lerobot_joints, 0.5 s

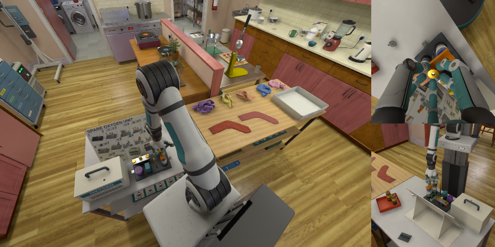R joints 2 38 124 -1 18 -69, 473 -13 172, 0 0 -100, 38 93 0, 31, tips 0 -24 147, 23 -7 147, 14 19 146, -14 19 146, -23 -7 147. Torso joints 896. Base. Camera 3 139 1018, 50 -40 -77, -62 -79 0
{"j1.pos": 1.8, "j2.pos": 38.2, "j3.pos": 123.6, "j4.pos": -0.7, "j5.pos": 18.2, "j6.pos": -69.1, "grip.pos": 20, "thumb_x.pos": 0.0, "thumb_y.pos": -23.5, "thumb_z.pos": 146.5, "index_x.pos": 22.8, "index_y.pos": -7.4, "index_z.pos": 146.8, "middle_x.pos": 14.0, "middle_y.pos": 18.8, "middle_z.pos": 146.3, "ring_x.pos": -14.1, "ring_y.pos": 18.9, "ring_z.pos": 146.5, "little_x.pos": -22.6, "little_y.pos": -7.2, "little_z.pos": 146.7, "t1.pos": 896.3, "forward.pos": 0.0, "left.pos": 0.0, "turn_left.pos": 0.0}

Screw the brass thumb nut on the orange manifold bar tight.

{"j1.pos": 1.7, "j2.pos": 38.5, "j3.pos": 123.6, "j4.pos": -0.9, "j5.pos": 17.8, "j6.pos": -129.2, "grip.pos": 20, "thumb_x.pos": 0.0, "thumb_y.pos": -23.5, "thumb_z.pos": 146.6, "index_x.pos": 22.3, "index_y.pos": -7.6, "index_z.pos": 147.1, "middle_x.pos": 13.5, "middle_y.pos": 18.6, "middle_z.pos": 146.7, "ring_x.pos": -14.1, "ring_y.pos": 18.8, "ring_z.pos": 146.5, "little_x.pos": -22.8, "little_y.pos": -7.2, "little_z.pos": 146.8, "t1.pos": 896.4, "forward.pos": 0.0, "left.pos": 0.0, "turn_left.pos": 0.0}
